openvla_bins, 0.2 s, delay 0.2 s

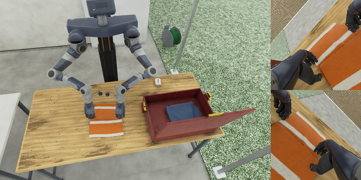R -347 194 1346, -6 48 88, 18 87 -46, 41, tips 15 19 124, 21 75 125, 4 75 126, -13 75 122, -28 77 109. L -138 195 1352, -2 48 88, 7 -88 48, 41, tips 15 -19 124, 21 -75 125, 4 -75 125, -12 -76 122, -28 -78 110. Base. Camera 1262, 3 -60 -80

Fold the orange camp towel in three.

127 125 125 103 130 123 115 128 127 128 128 128 128 128 128 128 128 129 128 128 129 128 127 124 125 103 128 130 115 128 129 128 128 127 128 128 128 128 128 127 128 128 128 128 128 128 128
